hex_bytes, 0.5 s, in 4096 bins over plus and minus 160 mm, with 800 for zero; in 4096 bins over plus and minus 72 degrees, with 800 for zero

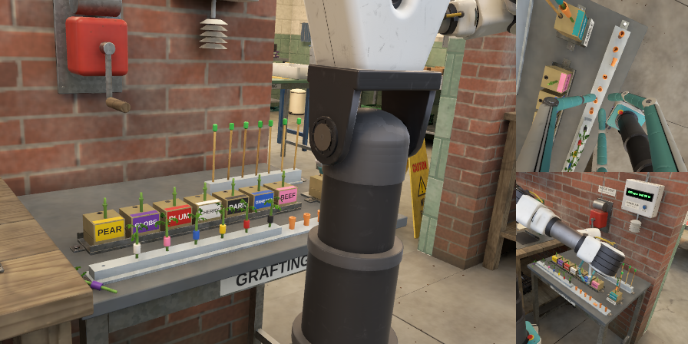R 165 268 1042, 1 100 0, 46 0 -89, 28, tips 0 -21 200, 18 10 200, -17 10 199. Camera 401, 1 27 96, 100 -5 0

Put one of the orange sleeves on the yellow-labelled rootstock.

53F7E8AAD7FE7F6780D6F800800800800800800800800800
